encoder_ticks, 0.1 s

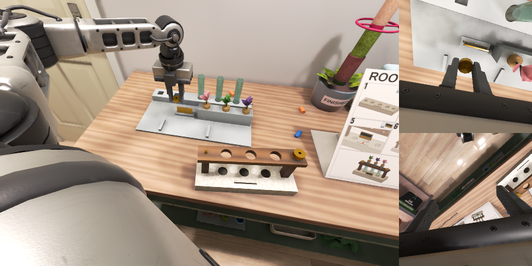R joints 118 51 -84 126 -59 101 -101, 296 -170 321, 0 0 -100, 0 100 0, 110. L joints 79 74 -87 94 -94 83 51, 425 426 102, 0 1 -100, 51 -86 0, 26. Torso joints 413. Base. Head 40 49. Camera 100 50 483, 50 42 -75, 64 -77 0
3395,2632,1090,3485,1382,3199,900,110,2945,2891,1061,3116,978,2989,2626,26,413,0,0,2048,2502,2606

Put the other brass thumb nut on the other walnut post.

3395,2633,1090,3486,1382,3199,900,110,2961,2909,1083,3262,984,3036,2764,21,413,0,0,2048,2502,2606
